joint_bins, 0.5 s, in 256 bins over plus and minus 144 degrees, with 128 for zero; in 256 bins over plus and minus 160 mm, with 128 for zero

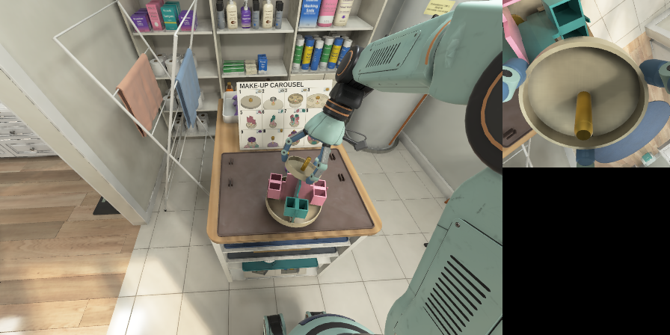R joints 6 11 99 20 81 -131, 388 44 1122, -26 35 -90, -42 79 44, 93, tips 0 -57 147, 47 26 147, -46 26 147. Torso joints 286. Base. Camera 49 206 1533, 64 -4 -76, -6 -100 0

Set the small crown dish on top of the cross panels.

120 124 135 111 110 154 141 128 128 128 128 128 128 128 128 128 128 128 128 128
